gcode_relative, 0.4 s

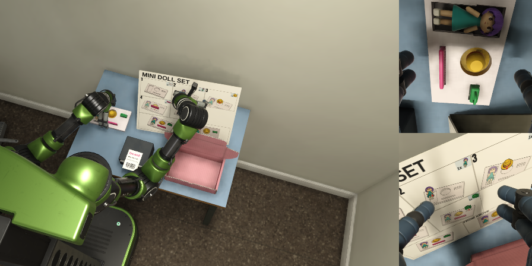R 582 -390 1081, 60 -14 -79, -23 -97 0, 71, tips 0 -45 145, 12 44 146, -12 43 146. L 522 -34 853, 0 0 -100, 100 2 0, 114, tips 0 66 145, 12 -65 146, -12 -65 147. Base. Camera -129 -522 2477, 38 5 -92, 27 -96 6

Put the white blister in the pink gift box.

T1 G91 G1 X0.0 Y0.0 Z0.0 A0.0 B0.0 C0.0 S71.7
T2 G91 G1 X0.1 Y-0.2 Z-25.5 A0.1 B0.0 C0.5 S114.5
